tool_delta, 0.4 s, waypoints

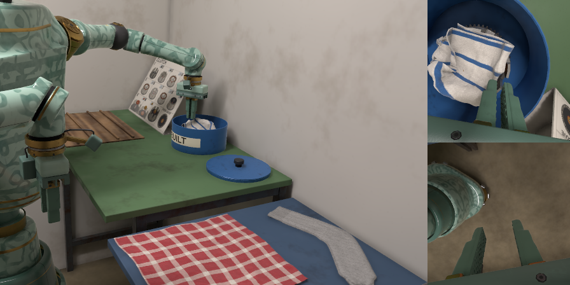R -283 400 718, 0 100 0, 56 0 -83, 36. L -58 424 1560, 0 100 0, -91 0 42, 8. Base. Camera 537, 2 32 95, 100 -7 0

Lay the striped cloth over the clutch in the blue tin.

R500500500 L500505524500500500501 B500500500
